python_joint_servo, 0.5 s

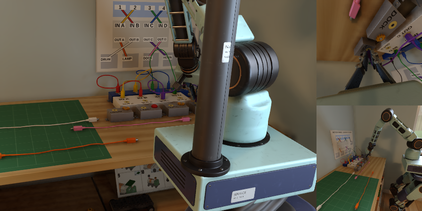R joints -17 45 -33 114 32 -6 11, 592 -206 69, 46 -46 -76, 71 70 1, 12. Torso joints 351. Base. Camera -597 453 501, 87 -37 -34, -37 -93 6
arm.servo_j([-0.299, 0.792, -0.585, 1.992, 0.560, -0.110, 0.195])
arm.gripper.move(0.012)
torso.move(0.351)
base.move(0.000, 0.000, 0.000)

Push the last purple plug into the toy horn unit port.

arm.servo_j([-0.266, 0.831, -0.547, 1.973, 0.556, -0.131, 0.204])
arm.gripper.move(0.007)
